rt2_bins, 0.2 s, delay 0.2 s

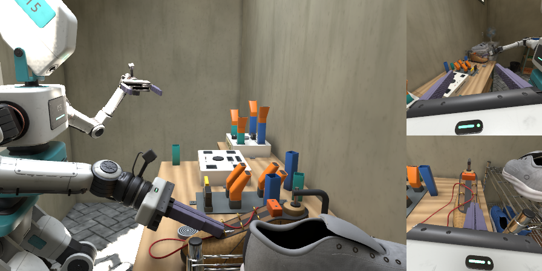R 582 -531 96, 88 -20 -42, -24 -97 -4, 1. L 439 274 323, 32 -94 -15, -94 -33 7, 128. Base. Camera 445 -1091 431, 18 96 -22, 98 -18 1

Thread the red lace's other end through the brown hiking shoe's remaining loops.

0 128 128 128 128 128 128 223 128 128 128 128 128 128 0 128 128 128
